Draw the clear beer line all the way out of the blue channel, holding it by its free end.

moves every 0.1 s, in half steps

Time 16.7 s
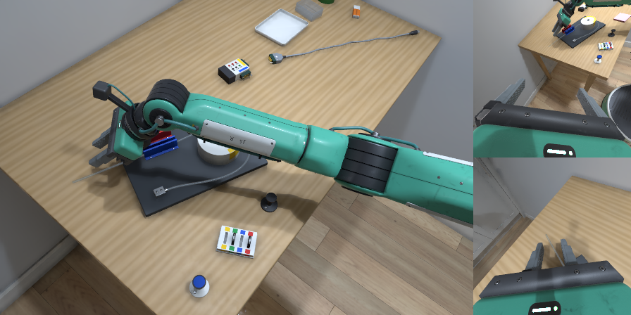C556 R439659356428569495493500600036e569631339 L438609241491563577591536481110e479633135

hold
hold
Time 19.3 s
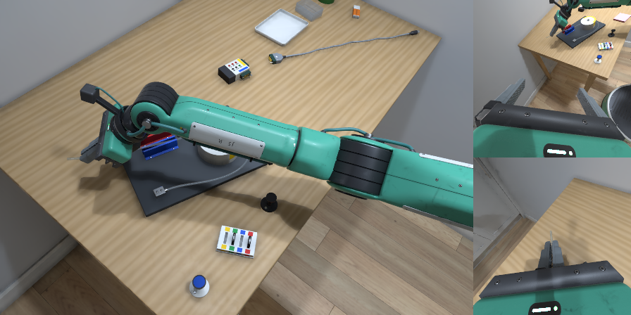C556 R435657354428569496493499600003e565628336 L438609241491563577591536481110e479633135

R525438479499488498500
R534460464499478498500
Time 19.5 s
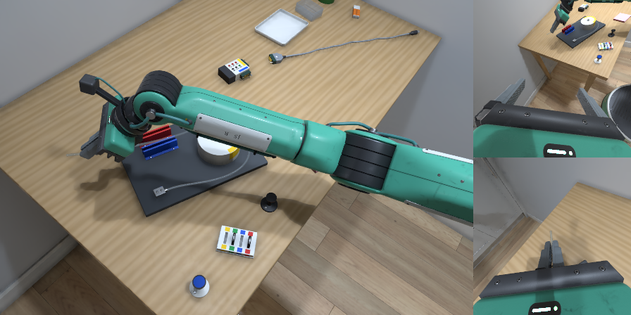C556 R438652351429570492488500599003e567628338 L438609240491563577591536481110e479633135

R541482447499470498500e519520507
R546498438501466497500
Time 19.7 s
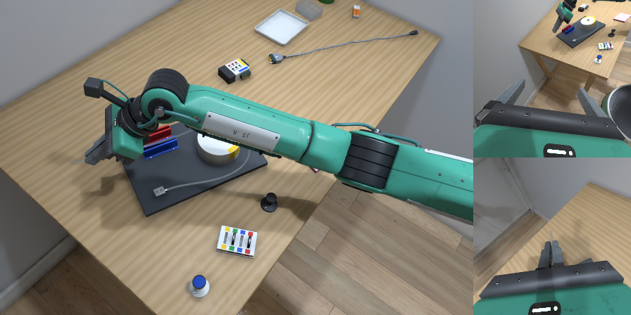C556 R442651345431570484477500597003e569630340 L438609241492563577591536481110e479633135

R548508433501462497500
R547516436501462497500
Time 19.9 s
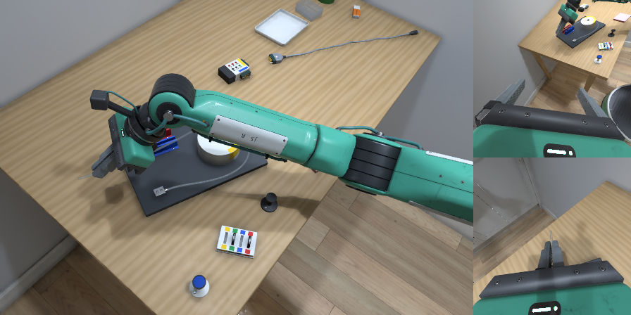C556 R447652338434571475464499593003e572633341 L438609241492563577591536481110e479633135

R540528444498468496500
R533540453499476498500
